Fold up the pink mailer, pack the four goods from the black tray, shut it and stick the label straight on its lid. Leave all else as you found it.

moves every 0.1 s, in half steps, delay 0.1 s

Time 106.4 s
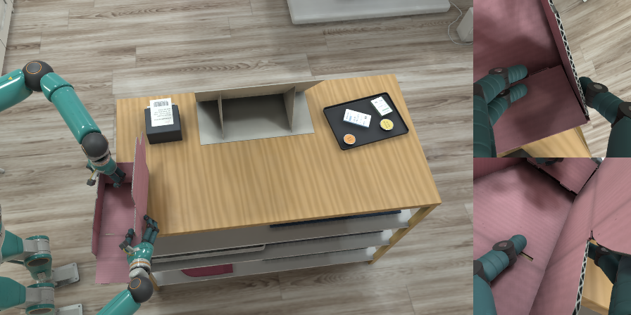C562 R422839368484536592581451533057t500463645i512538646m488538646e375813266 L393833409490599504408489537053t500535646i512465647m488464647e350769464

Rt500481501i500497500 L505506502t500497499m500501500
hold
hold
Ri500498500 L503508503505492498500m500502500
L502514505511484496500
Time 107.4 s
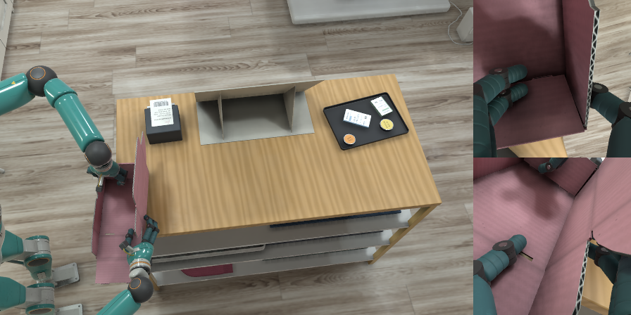C562 R422839368484536592581451533058t500463645i512538647m488538646e375814266 L393837410489598515402487513053t500535645i512465647m488465647e353770460

L504506506506484501500t500499500
L502504505504490500500
Rt500481500
Lt500499500
L504502502t500499500
Lt500504500i500496500m500498500
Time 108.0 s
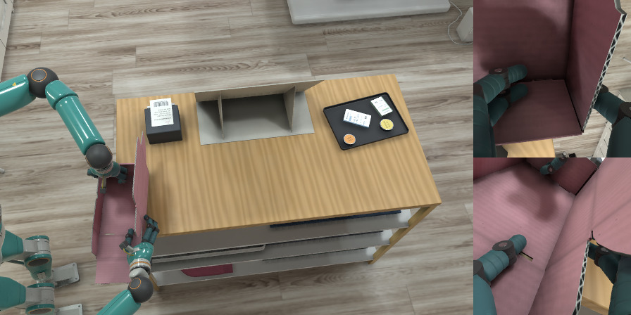C562 R422839368484536592581451533058t500463645i512538647m488538646e375814266 L393838411488598518401488502053t500535645i512465647m488465646e354770459

L500502504t500506500i500495500m500496500
L499502506t500506500m500495500
L499502508499502502500t500503500m500495500
L497502507499504502500m500495501
L496502509497510501500e493492510
L497502512496518500500m500496501
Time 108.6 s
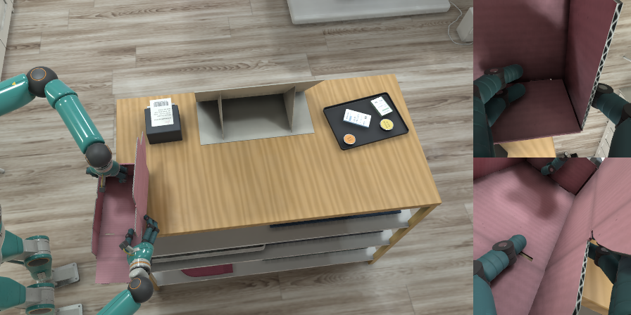C562 R422839368484536592581451533058t500463645i512538647m488538646e375814266 L393837412488598518401487504063t500541645i512461647m488462646e353770460

L497502516496526500500
L496504518495534502500
L498504519493540501500
Ri500499499 L500504520490544502500m500499500
L499504522490548502500
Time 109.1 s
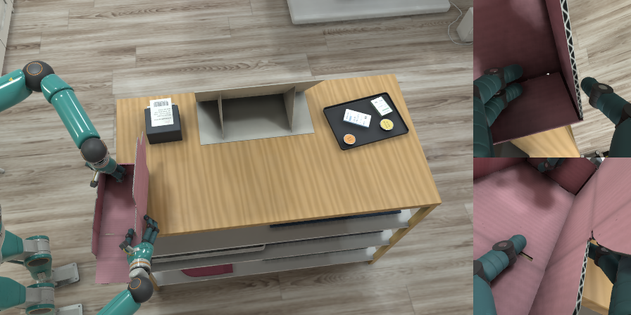C562 R422839368484536592581451533058t500463645i512538647m488538646e375814266 L391837415493598516406488532064t500541645i512461647m488459647e350768464

L501506522490550502500m500500499
Ri500498500 L503506523490550502500m500501500
L504504520492548503500m500502500
L503504512495530502500m500503500
Lm500504500
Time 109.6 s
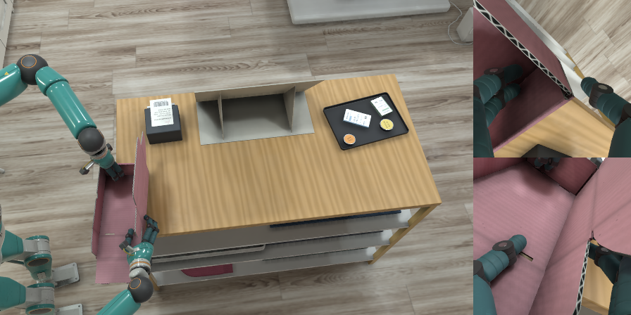C562 R422839368484536592581451533058t500463645i512538646m488538646e375814266 L391838420498599510430491571065t500541645i512461647m488457646e344768470

Lm500505500
Lm500506500
L501504503499502502500t500496500i500504500m500502500
L504506506494520499500t500495500i500505500m500501500e492496507
Ri500498501 L508508512489536500500t500495500i500505500m500500501
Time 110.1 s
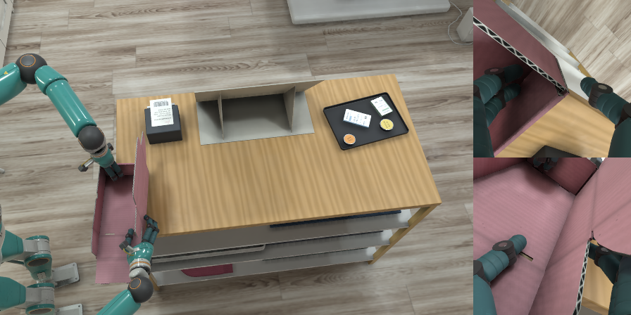C562 R422839368484536592581451533058t500463645i512538646m488538646e375814266 L392838421498600508435492576063t500539645i512462647m488457646e344769471

L510508513488544501500t500495500i500505500m500500501
L511508509488546501500t500495500i500505500m500501500
L511506505489546500500t500495500i500505500m500500499
Rt500480501 L510504507491542500500t500495500i500501500
L509504504493536501500t500495500i500500499m500498500
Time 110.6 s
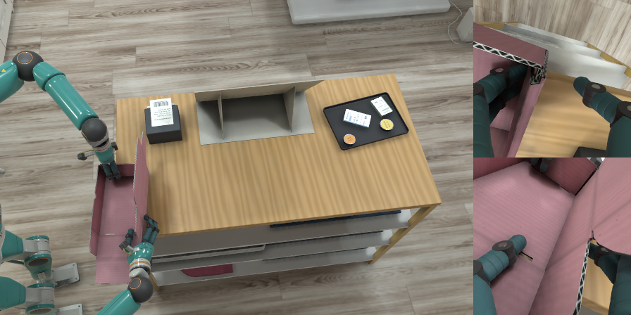C562 R422839368484536592581451533058t500463645i512538647m488538646e375814266 L394839423500600498472501596054t500532645i512466647m488456646e340769474

L508504501496530500500t500495500i500500499
Ri500498499 L505504498496522500500t500495500i500501500
Rt500481500 L504504500496516500500t500495500i500500501
L503504497t500495500
L502504496t500495500
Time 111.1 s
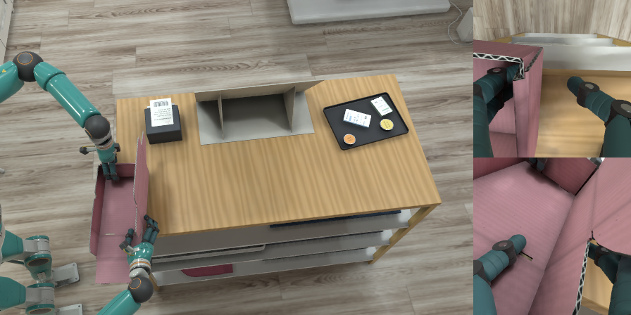C562 R422839368484536592581451533058t500463645i512538647m488538646e375814266 L395840423499600494494506600049t500525645i512463647m488454647e340771475

L502502495t500495500i500501499
L502502496t500495500
L502502496t500495500
L502504496t500495500i500501500
L502502495t500495500i500500501
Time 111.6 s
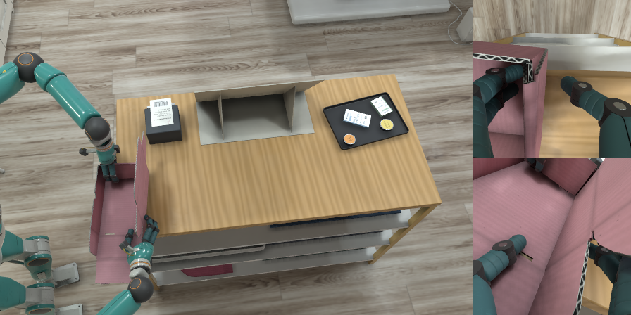C562 R422839368484536592581451533058t500463645i512538646m488538646e375813266 L395840421499600494494506600042t500517645i512462646m488454647e340771474

L502502495t500495500i500500501
L502502495500502500500t500495500
Ri500497500 L501504494t500495500
L501504494t500495500i500500499
L502504495t500495500
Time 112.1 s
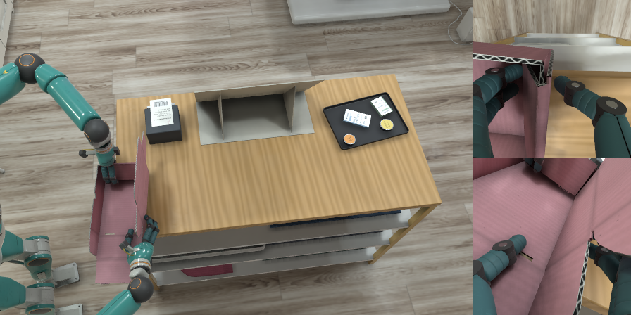C562 R422839368484536592581451533058t500463645i512538647m488538646e375813266 L395840419499600494495506600035t500510645i512461647m488454647e341771473

L502502495t500498499i500502499m500502500
L501502494t500491495i500510499m500509500
L501504494t500482490i500517498m500516499
L502504495t500477487i500519497m500519498
Li500515497
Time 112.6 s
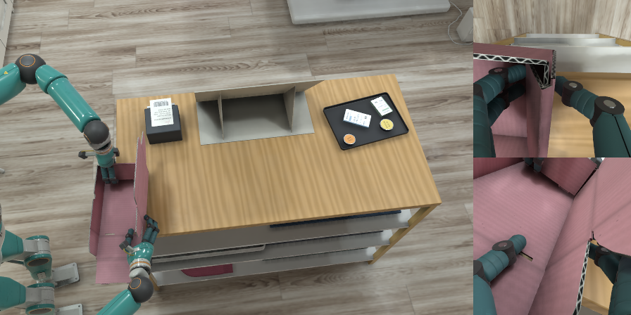C562 R422839368484536592581451533058t500463645i512538647m488538646e375813266 L395841419499600495494505600024t500507644i512467646m488465646e341771473

Lt500477488i500515497m500511498
hold
hold
hold
L504498491t500480489
Rt500482500 L504498495
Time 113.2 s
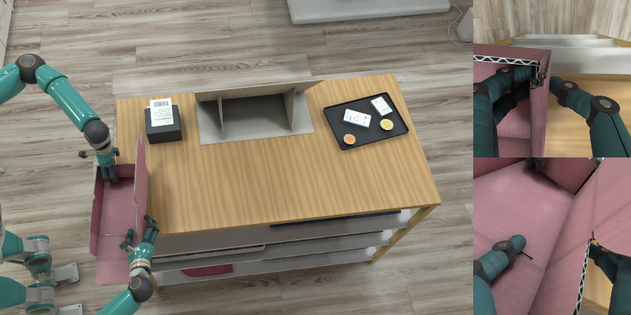C562 R422839368484536592581451534058t500462645i512538647m488538646e375813266 L394841420499600495494505600013t500503643i512473646m488472646e341771473

L503498497
L503498499i500512497e500492500
L503498499t500483490m500508498
Rt500482501 Lt500484491i500513497
L503498499t500485491i500514496
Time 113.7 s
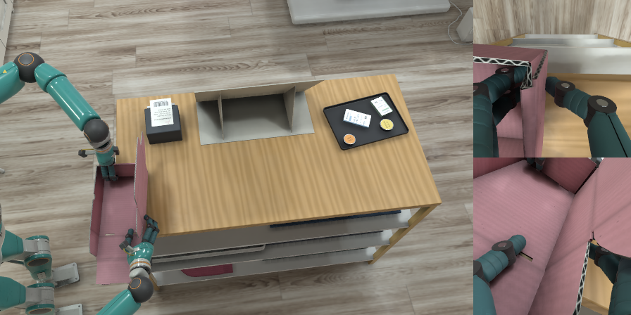C562 R422839368484536592581451533058t500462645i512538647m488538646e375813266 L394841421499600495494505600010t500499642i512472646m488471646e341770474

hold
Lt500482491i500517496m500512497
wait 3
Li500518495m500513497
hold
Lt500484490i500508500m500509501
Li500509501m500507502
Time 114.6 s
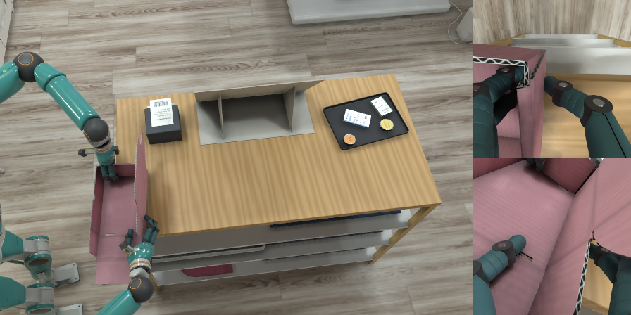C562 R422839368484536592581451533058t500462645i512538647m488538646e375813266 L394841421499600495494505600008t500497643i512472647m488472646e340770474

hold
hold
Lm500508500
Rt500483502 Li500509499
Li500509500m500507501
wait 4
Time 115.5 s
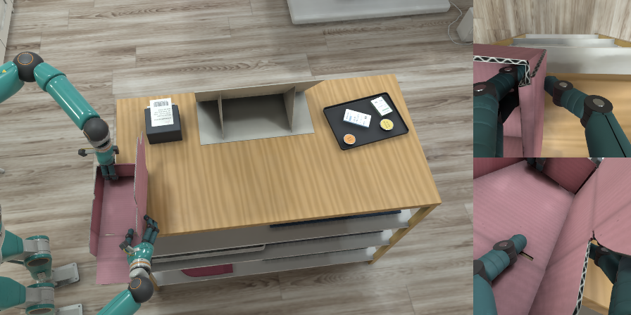C562 R422839368483536592581451534058t500463646i512538647m488538646e375813266 L394841421499600494495506600009t500498644i512472650m488471651e340770474

Rt500482500 L504502500487500501500
L504504502474500499500
L503504503468500499500
L503504503466500498500
Ri500496499 L504504502469498497500
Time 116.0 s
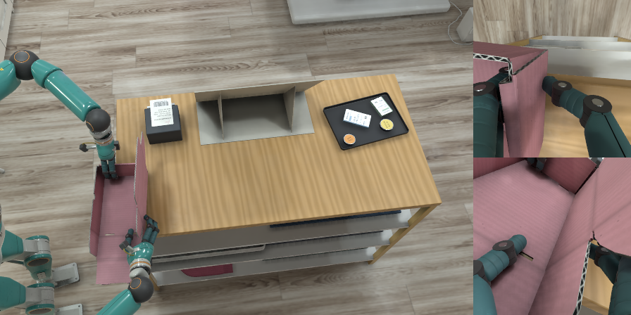C562 R422839368483536592581451534058t500463645i512538647m488538646e375813266 L394841422499597476495524597008t500496643i512471651m488471651e335773478

L504502502473498497500
L504500502483500499500
hold
hold
Ri500496500 L503500499498500499500t500487492i500507499m500506499
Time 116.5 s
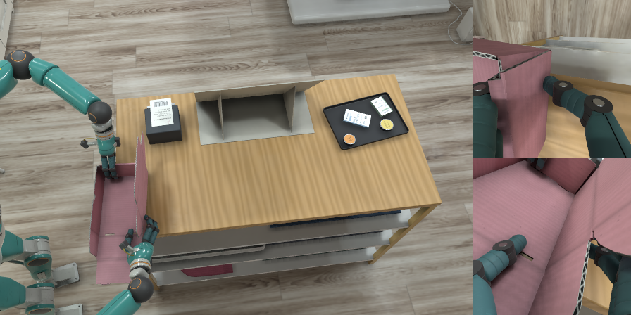C562 R422839368484536592581451534058t500463645i512538646m488538646e375813266 L394842421500593464495536593010t500498644i512471651m488470651e331776481

L503500497504500500500t500496498i500502500m500502500
L503498493513500501500t500501500i500499500m500499500
L504496491519500502500t500503500i500498500m500497500
L505496489523500502500t500503499i500496499m500496499
L505496489525500502500t500503499i500496499m500496499
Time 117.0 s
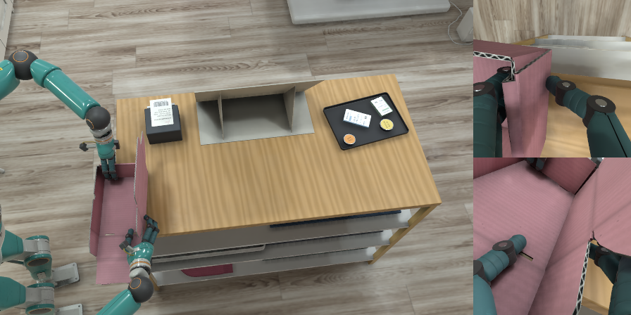C562 R422839368484536592581451534058t500463645i512538647m488538646e375813266 L394841421500597476495524597017t500502645i512468651m488467651e334774479

L504500491523500502500t500515499i500496497m500496497e533482475
L503500493521500503500t500519499i500501496m500500496
Rt500482500 L502500496516500503500t500522499i500504496m500504496
L502500501511500500500t500510501i500507496m500506497
L502500505t500501501i500507497m500506497
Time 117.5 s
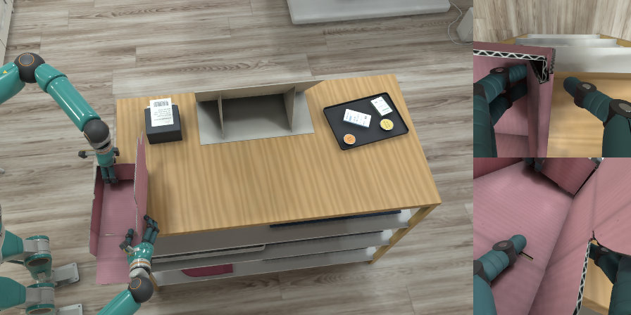C562 R422839368484536592581451533058t500463645i512538647m488538646e375813266 L394840419499600495494505600041t500524644i512467647m488466647e341770473

L501500507502500501500i500507498m500506498
L501498507m500505499
L501498507i500505500m500504500
L503498508i500505500
L503498508
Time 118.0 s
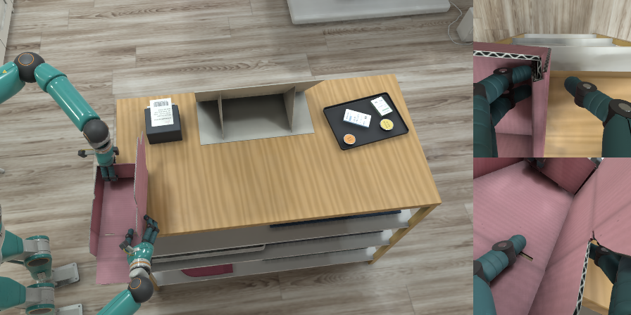C562 R422839368484536592581451533058t500463645i512538647m488538646e375813266 L394839420499600496495504600034t500522645i512471645m488470645e341769473

Lm500503501
L502500505i500505500
hold
hold
Rt500483501
Lm500503500
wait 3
Li500504500
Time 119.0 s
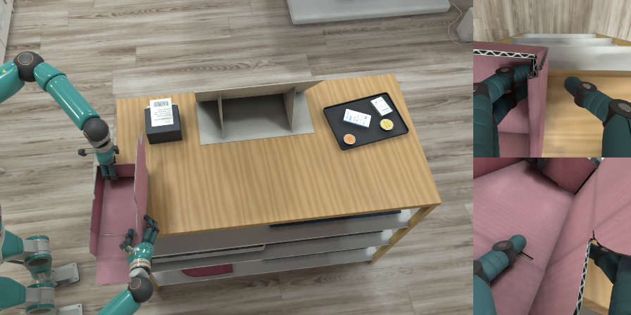C562 R422839368484536592581451533058t500463645i512538647m488538646e375813266 L394839421499600496495504600034t500522645i512472647m488471647e341769473

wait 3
L502502501510500502500t500498500
L503500499519500502500t500496501i500502500m500501500
L503500497526500501500i500501500
L503502497528500501500t500496501
L502502495525500502500t500494500
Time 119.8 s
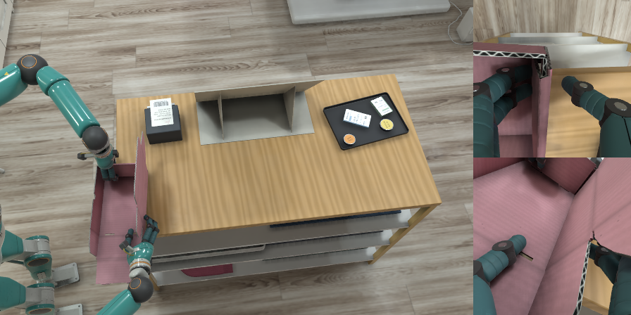C562 R422839368484536592581451533058t500463645i512538647m488538646e375813266 L394838420498599511495489599030t500519646i512472647m488471647e345768470

L502502496523500502500t500494500
L503502499519500502500t500494500
L503500499514500502500t500494500
L502502501508500501500t500494500
Lt500494500
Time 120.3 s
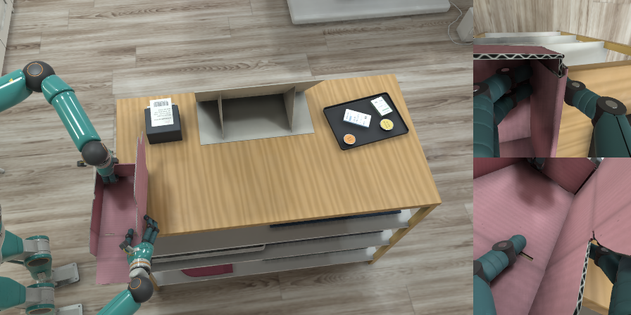C562 R422839368484536592581451533058t500463645i512538647m488538646e375813266 L394838420497596528495472596022t500510646i512472647m488471647e352767462

Lt500495497i500506498m500505499
Lt500489493i500512497m500511497
Lt500483489i500518495m500518495
Rt500483501 L503500503t500484490i500518495m500518495
Rt500483502 L504498502498500499500t500485491i500517494
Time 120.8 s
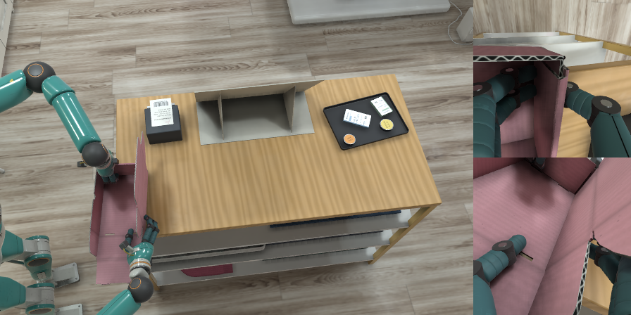C562 R422839368484536592581451533058t500463645i512538647m488538646e375813266 L394839420496596528495472596007t500501642i512478646m488477646e352767461

L504498502492500499500i500516495m500515496
Ri500496499 L503500503485500500500
L502502505480500500500t500486492
L501502507477500498500t500485492
L501502507477498498500
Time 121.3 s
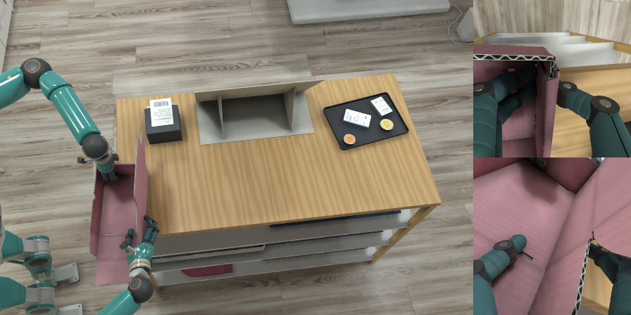C562 R422839368483536592581451533058t500463646i512538646m488538646e375813266 L394838420497599517495483598005t500500641i512478646m488478646e349767466

L502502505477498498500t500487493i500517494m500516494
Rt500483500i500496500 L502502505477500498500
L502502505477500498500
L502502505478500499500e477502522
L500502504487500501500t500490494i500518493m500517493
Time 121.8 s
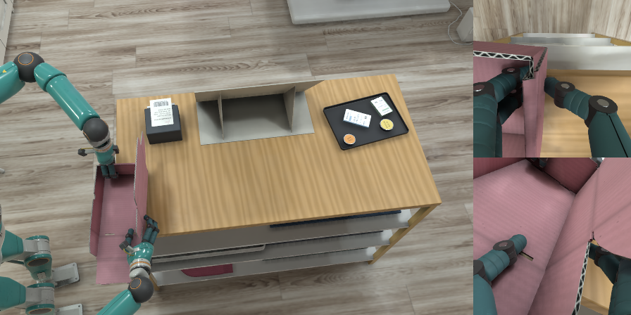C562 R422839368483536592581451534058t500463645i512538646m488538646e375813266 L394839421499600495494505600003t500498641i512478646m488477646e341770474

Rt500482500 L501502503
hold
hold
R502516490t500494501i500498500m500496500 Lt500491496i500519493
R505502478t500508501i500499500m500488500
R509492456t500510501i500499500
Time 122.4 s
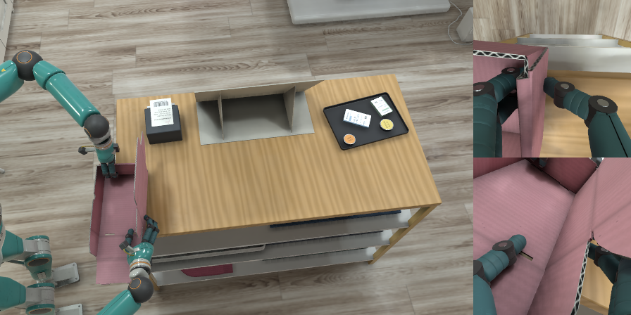C562 R422839368484536592581451534057t500463645i512538647m488536646e376814265 L395839421499600491494509599003t500498641i512478646m488477646e339770475

R512480440t500511500i500501500m500488500e490476463
R511470431t500513500i500501500m500488500e490470458
R507468424t500513500m500488500
R494456430501498492500t500509500i500499500m500493500
R472440446500496480500t500508497i500489499m500494498
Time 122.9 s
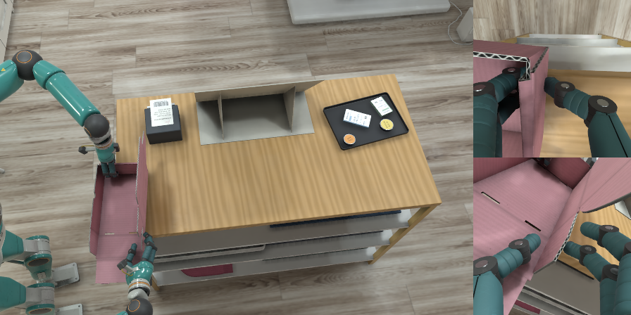C562 R424832350485538591579449534030t500480646i512538647m488518647e372808255 L395839421499600491494509599003t500498641i512478646m488477646e339769475

R435452480499492462500t500504500i500497500m500497500
R413474518501490448500i500490500m500497500
R435488567502488442500i500489500m500498501e488500488 Lt500492496m500518493
R473492604503488440500i500488500e529510533
R494494622502488442500i500488500
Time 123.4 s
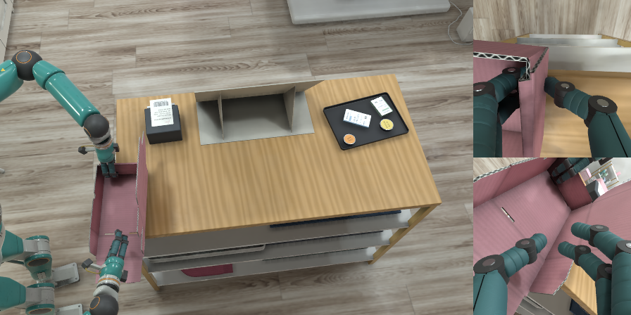C562 R409822355495542591548421539017t500486646i512526646m488514646e364803242 L394839421499600491494509599003t500498641i512478646m488478646e339769475

R499496624500490445500i500489500
R503492622501492459500t500508497i500496499m500494498
R507494621501496474500t500500499i500498500m500499500
R511494623499498482500t500499500i500497500m500501500
R513494624498498484500
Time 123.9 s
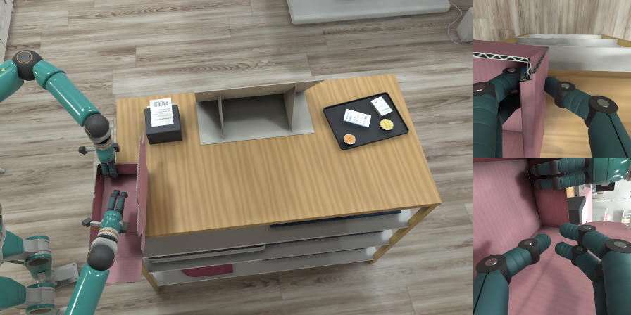C562 R410820388505541591511409541007t500489644i512516646m488511646e378807263 L395839421499600491494509599003t500498641i512479646m488478646e339769475

R512496621499498487500
R508500615500500489500
R503504600
R500512579 Lt500493497i500519492
R500520544
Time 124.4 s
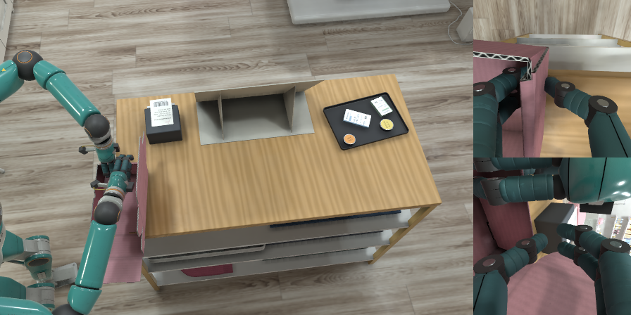C562 R412819418507540591502409540010t500486645i512513646m488513646e386809292 L395839421499600491494509599003t500498641i512479646m488478646e339769475

R501526513
R500526500
R501526498
R503522499t500493502 Lt500490495i500516493m500515494
R503518499497500501500t500489504 Lt500488494i500518492m500517493
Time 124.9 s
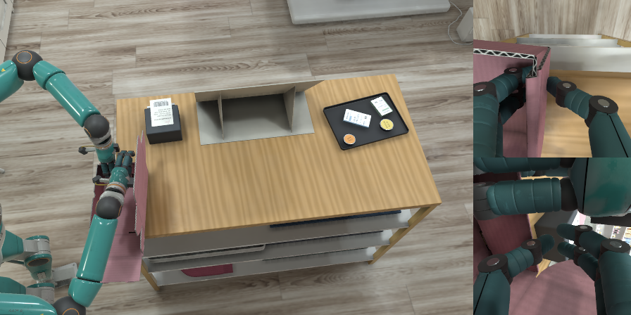C562 R411823422507540591502408540001t500494642i512513646m488513646e386811298 L395839421499600491494509599004t500500643i512480646m488479646e339770475

Rt500486505
Rt500484506
R503516499t500482506 Lt500491496i500513495m500513495
R503520499t500481507 Lt500497499i500505499m500504499
R503526499t500479507 L500502500t500501500i500499500m500499500
R503530499t500478507 Lt500502500i500498500m500498500
R503534499t500476507 L500504500t500503500i500497500m500497500
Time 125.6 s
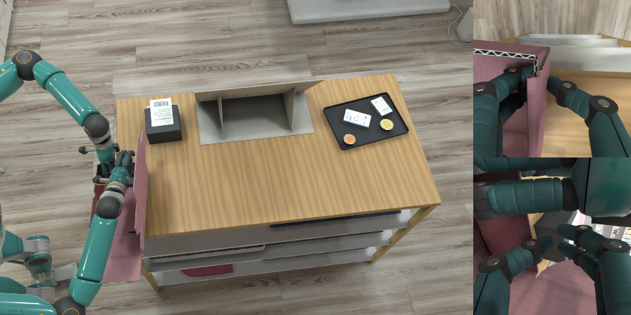C562 R411823422507540592501408540002t500494642i512513646m488513646e386811298 L395839421499600491494509599005t500501643i512479646m488479646e339770475

Rt500474507 L502504501t500504500i500496500m500496500
Rt500472508 L502504501t500517501i500494500m500494500
R502534496t500470508 Lt500521501i500493500m500493500
Rt500468508 L503502499t500515501i500494500m500494500
Rt500467508 L503500497t500506501i500496500m500496500
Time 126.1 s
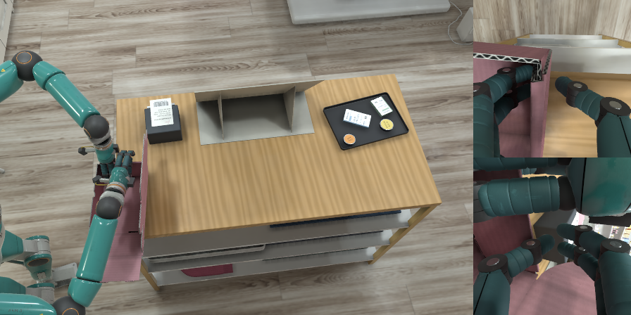C562 R411823422508539592501408539002t500494642i512513646m488513646e385811298 L394840421499600491494509599027t500516644i512472647m488471646e339770475

Rt500465507 L503500497
Rt500464507 L505500498i500501500
Rt500463507 L505500498i500503500m500501500
Rt500462507 Lm500502500
Rt500461506 Lm500503500
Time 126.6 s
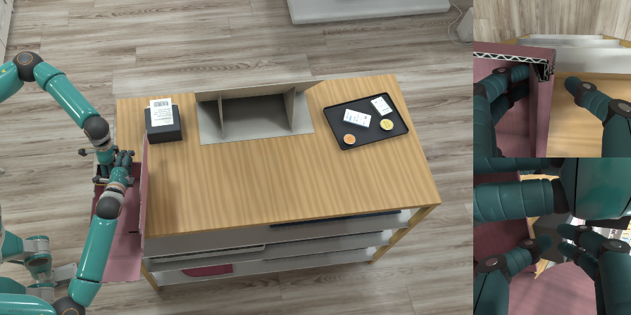C562 R411822422508539592501408539004t500492643i512513646m488513646e385811298 L394840420499600491494509599037t500522645i512469647m488467646e340770474

Rt500461506 Li500502500m500505500
Rt500460505 Li500502500
Lm500504500
Rt500461505 Lm500504500
L503498503i500499500
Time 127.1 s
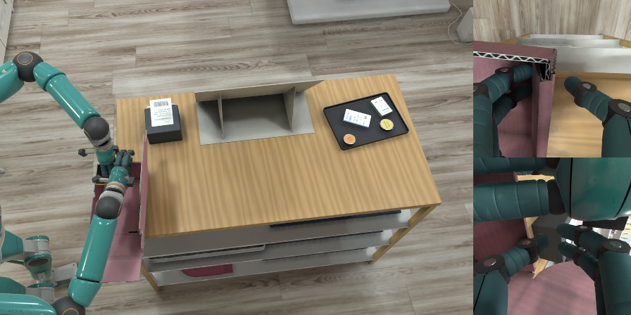C562 R411822422508539592501408539007t500489644i512513646m488513646e386811298 L394839419499600491494509599034t500522645i512471647m488471647e340770474

L505498504i500501500
L505498504i500503500m500503500
Rt500462505 Li500505500
Li500506500m500503499
Li500505500m500503499
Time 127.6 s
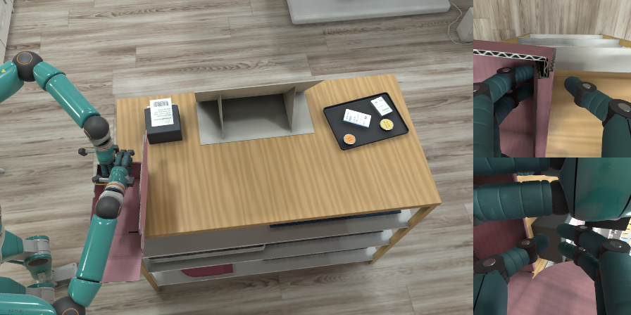C562 R411822422508539592501408539008t500488644i512513646m488513646e386811298 L395839420499600491494509599032t500522645i512473647m488473647e340770474

Li500505500
Li500505499m500501500
Lm500499500
Li500504499m500499500
Li500504499m500501500
